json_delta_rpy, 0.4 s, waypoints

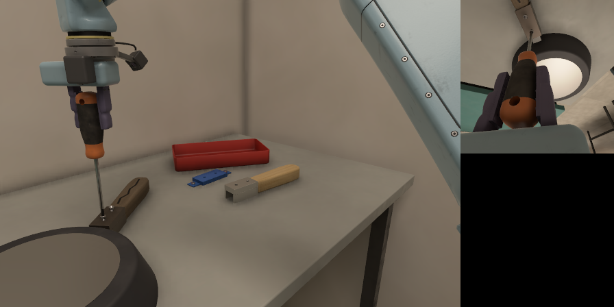R 608 85 198, 1 -1 -100, -84 -54 0, 31. Camera 140 272 293, 68 -67 -31, -70 -71 -1

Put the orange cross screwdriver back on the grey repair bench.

{"arm": {"position": {"x": -6.0, "y": -36.7, "z": 27.5}, "rotation": {"roll": -2.9, "pitch": -9.3, "yaw": 2.8}, "grip": 0.00}}
